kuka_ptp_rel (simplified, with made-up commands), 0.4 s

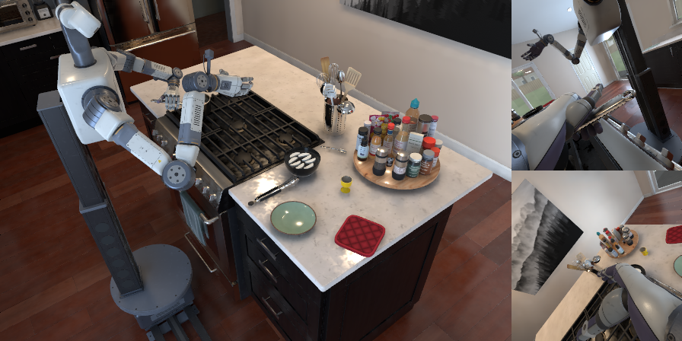R joints 45 45 -21 127 -132 73 -60, 569 -151 499, 44 86 -26, 81 -50 -29, 96, tips 15 -12 123, 21 106 124, 4 106 125, -13 107 122, -28 104 102. L joints 35 62 -65 49 137 -106 -124, 330 450 81, -33 -43 -84, 12 86 -49, 0, tips 65 -96 79, 20 -37 109, 5 -40 110, -10 -39 106, -31 -47 104. Torso joints 931. Base. Camera 200 -1507 1192, 23 73 -64, 94 -34 -6

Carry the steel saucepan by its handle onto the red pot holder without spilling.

R: PTP_REL {A1 -0.05, A2 0.08, A3 0.08, A4 0.10, A5 0.05, A6 0.00, A7 0.03}
L: PTP_REL {A1 -0.05, A2 -0.71, A3 -0.02, A4 -1.80, A5 -0.49, A6 -0.64, A7 -1.06}
